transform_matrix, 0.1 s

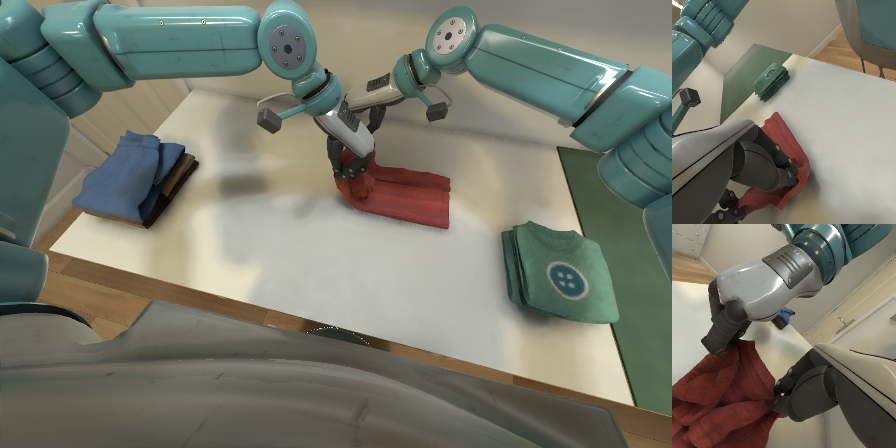R 574 54 109, 0 14 -99, 0 99 14, 0, tips 14 36 125, 21 50 125, 1 52 126. L 468 61 110, 0 14 -99, 0 99 14, 0, tips 12 -41 125, 21 -45 124, 7 -51 125. Base. Head 12 62. Camera 178 14 453, 46 10 -88, 21 -98 0
right matrix: -1.000 -0.001 0.003 0.574 -0.001 0.991 0.137 0.054 -0.003 0.137 -0.991 0.109; gripper: 0.000; thumb: 0.014 0.036 0.125; index: 0.021 0.050 0.125; middle: 0.001 0.052 0.126
left matrix: -1.000 0.000 0.003 0.468 0.001 0.991 0.136 0.061 -0.003 0.136 -0.991 0.110; gripper: 0.000; thumb: 0.012 -0.041 0.125; index: 0.021 -0.045 0.124; middle: 0.007 -0.051 0.125
base: 0.000 0.000 0.000
head: 0.210 1.082

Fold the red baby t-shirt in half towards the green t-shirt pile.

right matrix: -1.000 -0.001 -0.001 0.574 -0.001 0.985 0.171 0.029 0.001 0.171 -0.985 0.126; thumb: 0.020 0.071 0.108; index: 0.018 0.026 0.114; middle: 0.005 0.039 0.119
left matrix: -1.000 0.001 -0.002 0.468 0.001 0.985 0.171 0.037 0.002 0.171 -0.985 0.126; thumb: 0.019 -0.077 0.107; index: 0.018 -0.026 0.114; middle: 0.005 -0.040 0.119
